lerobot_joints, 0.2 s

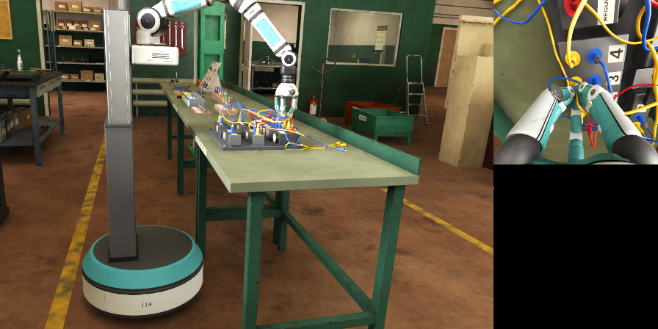R joints 24 60 78 0 42 -143, 631 -258 975, 0 0 -100, -49 87 0, 5, tips 0 -10 148, 11 -4 149, 6 9 148, -5 9 148, -11 -3 148. Torso joints 893. Base. Camera -41 -2034 1259, 26 93 -26, 96 -26 4
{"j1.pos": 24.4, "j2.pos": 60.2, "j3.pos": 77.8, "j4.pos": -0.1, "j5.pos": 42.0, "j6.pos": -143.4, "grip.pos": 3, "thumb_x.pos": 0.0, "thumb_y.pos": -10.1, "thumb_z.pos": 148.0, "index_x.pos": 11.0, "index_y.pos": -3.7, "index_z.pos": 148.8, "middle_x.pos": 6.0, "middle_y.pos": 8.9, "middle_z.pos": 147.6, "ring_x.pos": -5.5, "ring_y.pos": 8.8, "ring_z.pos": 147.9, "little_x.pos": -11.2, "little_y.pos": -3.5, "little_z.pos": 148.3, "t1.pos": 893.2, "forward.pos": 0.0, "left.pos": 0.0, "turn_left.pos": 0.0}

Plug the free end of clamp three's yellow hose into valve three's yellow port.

{"j1.pos": 24.4, "j2.pos": 60.7, "j3.pos": 77.5, "j4.pos": -0.1, "j5.pos": 41.8, "j6.pos": -143.3, "grip.pos": 0, "thumb_x.pos": 0.0, "thumb_y.pos": -7.9, "thumb_z.pos": 146.9, "index_x.pos": 7.2, "index_y.pos": -2.1, "index_z.pos": 147.1, "middle_x.pos": 4.8, "middle_y.pos": 6.6, "middle_z.pos": 146.4, "ring_x.pos": -4.4, "ring_y.pos": 6.1, "ring_z.pos": 146.7, "little_x.pos": -7.2, "little_y.pos": -2.5, "little_z.pos": 147.1, "t1.pos": 893.1, "forward.pos": 0.1, "left.pos": 0.0, "turn_left.pos": 0.0}
